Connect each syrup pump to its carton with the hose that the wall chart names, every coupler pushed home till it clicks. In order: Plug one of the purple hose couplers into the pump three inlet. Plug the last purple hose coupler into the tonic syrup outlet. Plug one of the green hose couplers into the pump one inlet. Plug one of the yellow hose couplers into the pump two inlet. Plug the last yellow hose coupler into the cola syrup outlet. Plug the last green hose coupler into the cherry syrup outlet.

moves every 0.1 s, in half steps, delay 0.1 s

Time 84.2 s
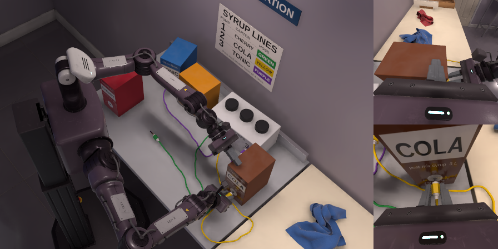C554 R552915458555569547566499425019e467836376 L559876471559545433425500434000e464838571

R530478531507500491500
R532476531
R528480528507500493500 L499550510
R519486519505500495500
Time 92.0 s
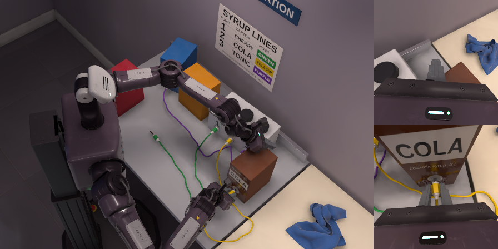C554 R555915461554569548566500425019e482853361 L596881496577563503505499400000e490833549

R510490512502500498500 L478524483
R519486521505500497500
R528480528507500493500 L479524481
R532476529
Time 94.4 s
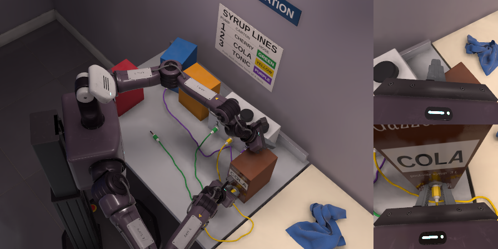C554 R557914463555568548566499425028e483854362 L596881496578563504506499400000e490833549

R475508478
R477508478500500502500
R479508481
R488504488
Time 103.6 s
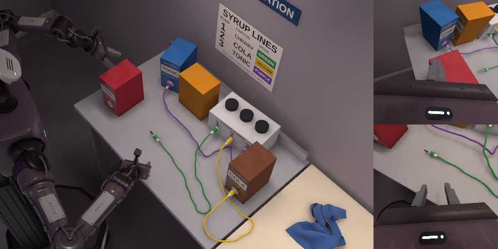C554 R463905491520568571596500472040e415841377 L433865605573564522529500404000e316832618

hold
hold
hold
hold
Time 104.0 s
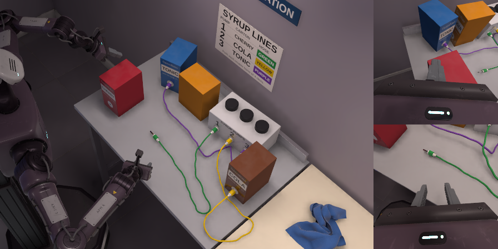C554 R464906490520568571596501472040e415840376 L435865605573564522529500404000e316832618

hold
hold
hold
hold
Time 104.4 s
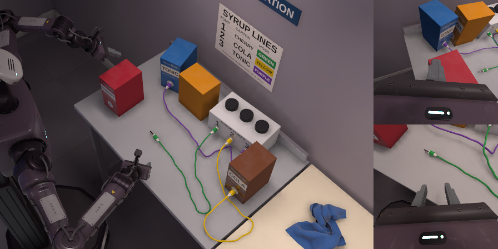C554 R464906490520568571596500472040e414840376 L434865605573564522529500404000e315832618

R498498502500496500500
R499498508500490500500
R503498519502486500500
R506498529502480498500
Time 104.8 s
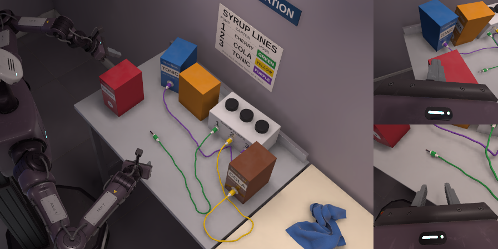C554 R464905492517568572597501477040e415841377 L434865605573564522529500404000e315832618

R510498540500474498500
R511498548500472500500
R512500554502470500500
R514502557502468498500
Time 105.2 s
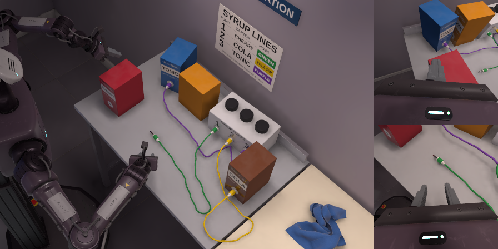C554 R467905501502567575600500497040e424848385 L434865605573564522529500404000e315832618

R516504559502466500500
R516504559502466500500
R516508559500468500500
R516510557500468500500
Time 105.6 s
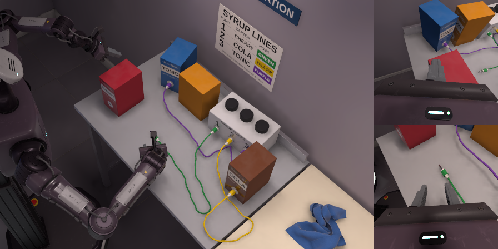C554 R471907515483565574597500523040e436854401 L434865605573564522529500404000e315832618

R514512555502468500500
R513514550502470500500
R512516542500472500500
R509516534500476498500
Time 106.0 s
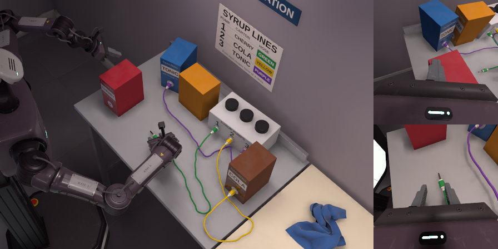C554 R474910527465564568589501546040e446853422 L434865605573564522529500404000e315832618

R504516525500482498500
R504516515500486500500
R503512507500490500500e505478549
R500508500
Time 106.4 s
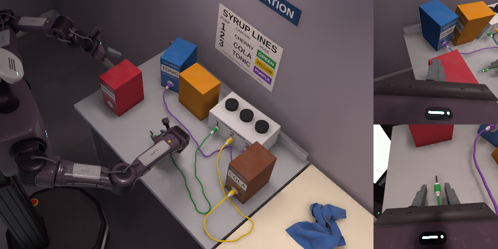C554 R476914532455564562581500558040e450848442 L434865605573564522529500404000e315832618

hold
hold
hold
hold
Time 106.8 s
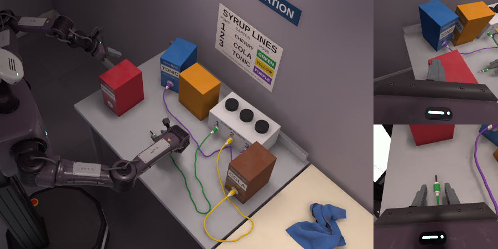C554 R476915532455565562581500558040e450847442 L434865605573564522529500404000e315832618

R498500498500498500500
hold
R493500503
R488504510
R486514514502498500500e498500516
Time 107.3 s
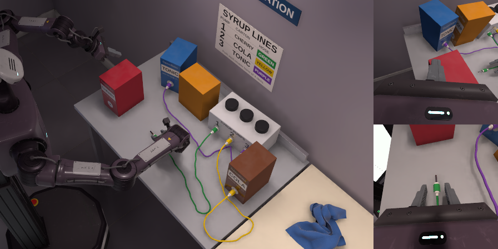C554 R476915533455565561581500559040e450847443 L434865605573564522529500404000e315832618

R488524514e499498520
R490528511e497504518
R493528503e498506514
R496526497e498504512
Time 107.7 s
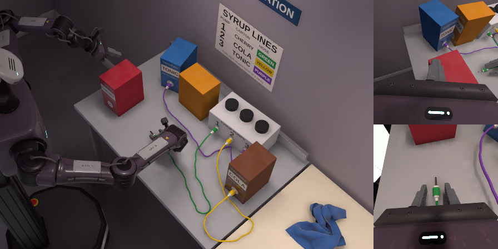C554 R474920536454564561580500560040e450848445 L434865605573564522529500404000e315832618

R498520498e498502512
R498514498
R498508498
R496504497
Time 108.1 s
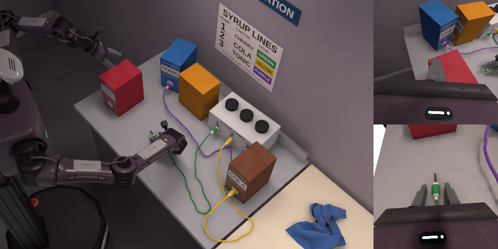C554 R473925536454564561580500560040e450848446 L434865605573564522529500404000e315832618

hold
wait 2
R498498498500500500460
hold
hold
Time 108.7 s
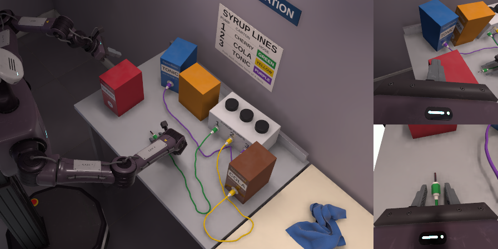C554 R473926537454564561580500560040e449849446 L434865605573564522529500404000e315832618

hold
hold
hold
hold
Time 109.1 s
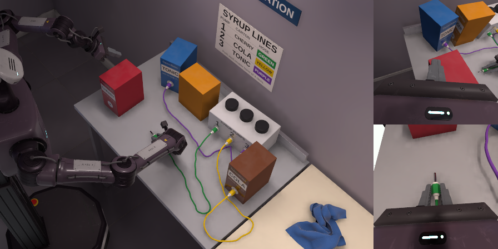C554 R473926537454564561580500560019e449849446 L434865605573564522529500404000e315832618

hold
hold
hold
R497498495
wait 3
R496484497500502500500 L510502499
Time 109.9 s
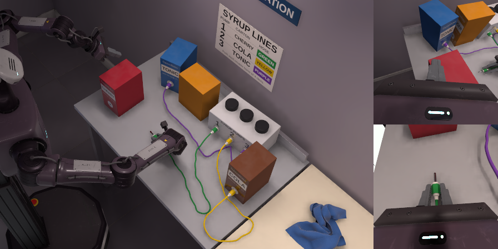C554 R473926536454564561580500560019e449849446 L434865605573564522529500404000e315832618

R490470501500506502500 L526508502
R479460503497514504500 L540514504500502500500
R467456507497518504500 L549520507
R450454511497524506500 L555520508
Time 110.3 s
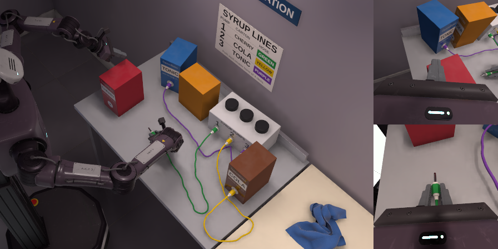C554 R470919537458564564584502554019e450848440 L441868607573564522529500404000e320832619

R435458515497530508500 L559516509
R429462516499532508500 L549518507502502500500
R429468516499532510500 L534518505
R429474514499534510500 L516516502500500498500
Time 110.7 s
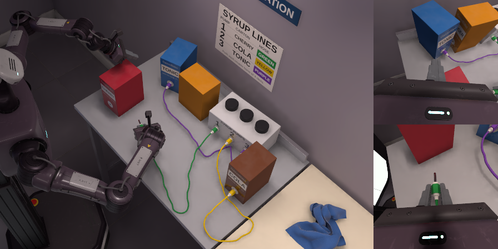C554 R456911541470564571594508533019e447853425 L453873609573565521528500404000e331834620

R429480514499534510500 L504514499
R432482512501534510500
R438486511501534510500
R442490512501532510500 L500498498
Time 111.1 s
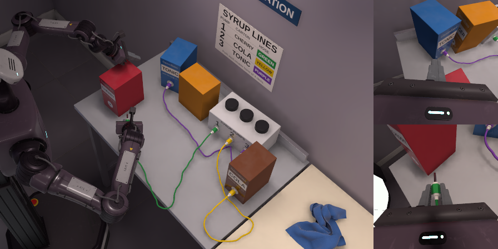C554 R441906544485563576598516507019e443858417 L454875609574564521528500404000e332835620

R441494514501532510500
R443496516501534510500
R445498516501534508500
R447502519503534508500
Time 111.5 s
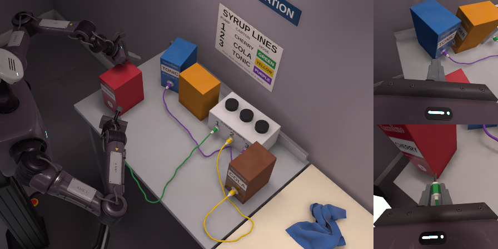C554 R429905548500562578595524482019e441863418 L455875609574564521528500404000e333835620

R449506519503534510500
R452508523503534508500
R456512528505532509500 L498498498
R457516530507532509500
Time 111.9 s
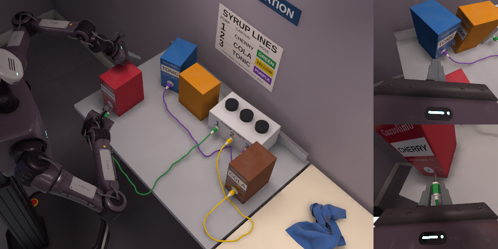C554 R418907554516561578586531459019e439872426 L455875609574564521528500404000e333835620

R461518531505532507500
R467520530505530507500
R476522527505524505500
R485520522504518503500
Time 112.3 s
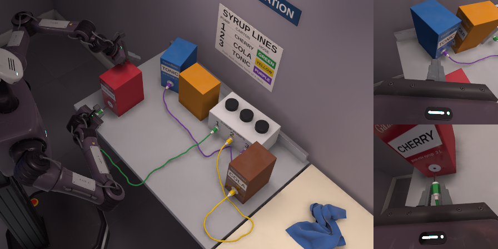C554 R410912561530559575572538441019e435879438 L454875609574564521528500404000e333835620

R493516517504516503500
R499512510504512503500
R499506504502506502500
R500502500
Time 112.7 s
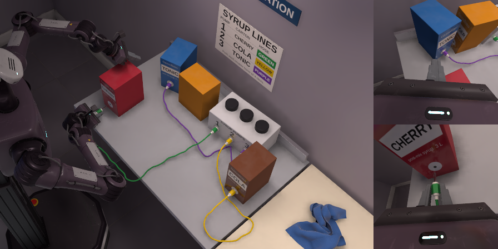C554 R409915565536558573564541435019e436878447 L455875609574564521528500404000e333835620

hold
hold
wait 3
R502498500
R508498503500502500500 L498500498
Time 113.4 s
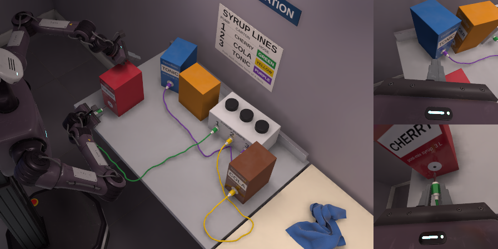C554 R409915565536559572564541435019e436878448 L455875609574564521528500404000e333835620

R509500505 L504510501
R509500507 L508522503
R509498507 L502522498
R507498505 L495514493
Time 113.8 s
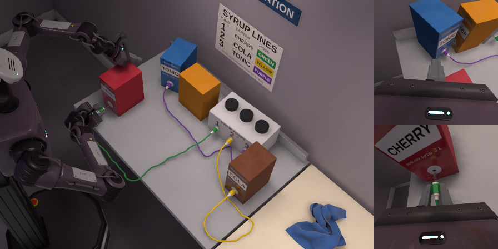C554 R412916567537559572563541434019e435879448 L456879610574564521528500404000e333836620

R505498505 L493506491
R505498505 L493504493
R509498507 L495504493
R511498510 L495506493
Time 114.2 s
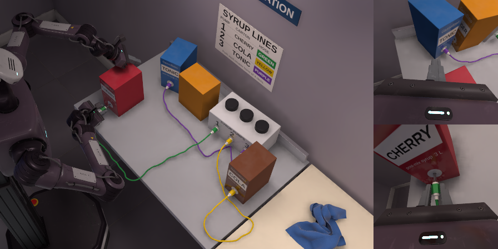C554 R413915569537559572563541434019e434880448 L455881609574564521528500404000e332837620

R513498510 L493508491
R517498511 L492512489500500502500
R524498516 L490518486
R526498516500504498500 L486522484
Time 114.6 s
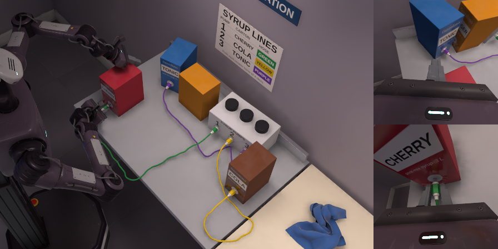C554 R416915571536559572564541435019e433881449 L455881609574563522529499404000e332837620

R534498519502506498500 L486524484
R538496520
R527498512 L484526482
R524498514 L486524484
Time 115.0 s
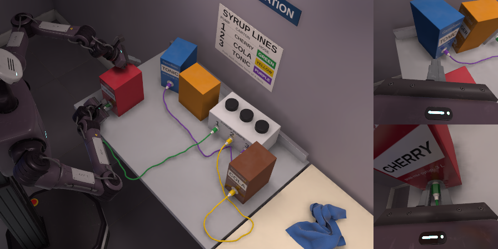C554 R418915573536559572564541435019e432882450 L455881609575562523530499405000e332837620

R515498508502504498500 L488520486
R508498503502502498500 L492514489
R506498501 L492512489
hold
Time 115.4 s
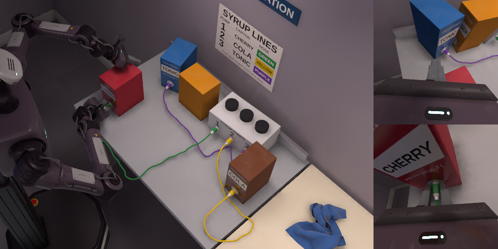C554 R418915573536559572563541434019e432882450 L455881609574563522529499404000e332837620

hold
R502498500 L495504493
R500498498500500500515 L498498498
L502492500
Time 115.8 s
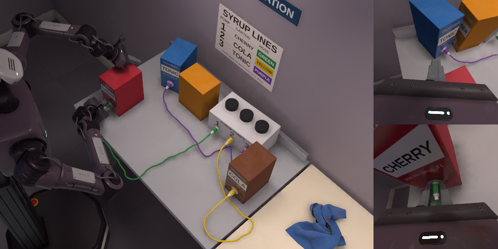C554 R418915573536559572563541434019e433882450 L455881609574564522529499404000e332837620

R498498498 L505484505
R497492492 L506466503
R494484485 L504454501e512484502
R493480479 L498456498
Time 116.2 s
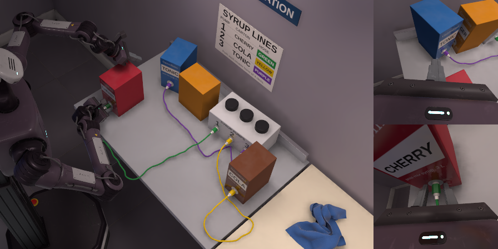C554 R418914573536559572563541434034e432882450 L456876610574564521528500404000e333836620

R491476477 L492464497500500500540
R493476479 L483464493500500500540
R493476479500502498526 L473456490502500500540
R489470476 L462446486502500500540
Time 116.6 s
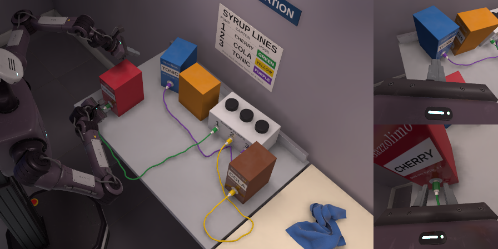C554 R416909568537559572563541434034e432883446 L453867610574564521528500404000e333833620

R486458472500500500500 L452440483500500500540
R481446465 L454442483500500500540
R479436461 L462448486500500500532
R481440463 L471458490
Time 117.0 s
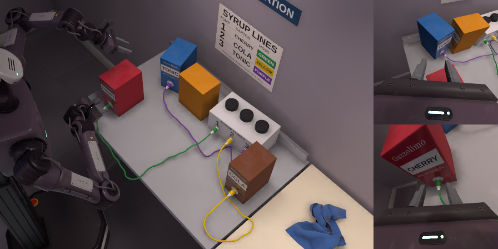C554 R413899561537559572563541434054e430886443 L444855607574564522528500404049e328830620

R482448469 L479468491
R485458476 L485478494
R489468480 L491486495
R492478485 L495492495
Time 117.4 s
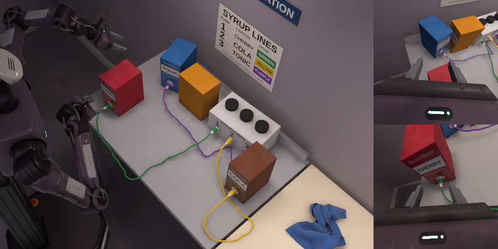C554 R410889555537559572563541434060e418896442 L439849606574564522528500404060e326829619

R495486489
R497492493
hold
hold
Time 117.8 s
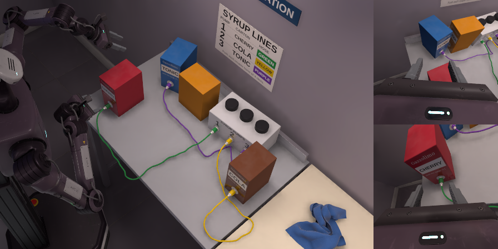C554 R409886554537559572563541434060e413899442 L439849605574564522528500404060e326829619

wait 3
L499496496
hold
L501498496
hold
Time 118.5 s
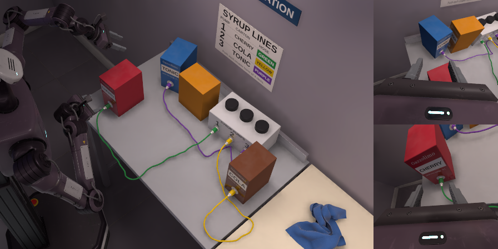C554 R409886554537559572563541434060e413899442 L439848605574564522528500404060e326829619

L499498496
hold
hold
hold
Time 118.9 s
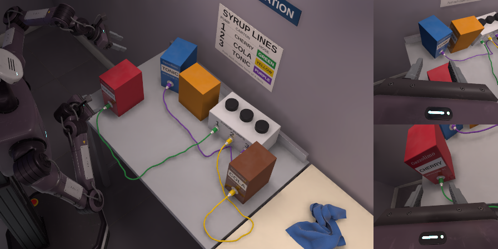C554 R409886554537559572563541434060e413899442 L439848605574564522528500404060e326829619

hold
hold
hold
hold
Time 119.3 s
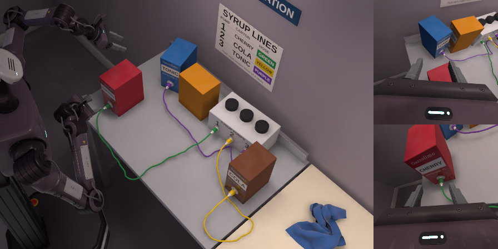C554 R409886554537559572563541434060e413899442 L439848605574564522528500404060e326829619

done
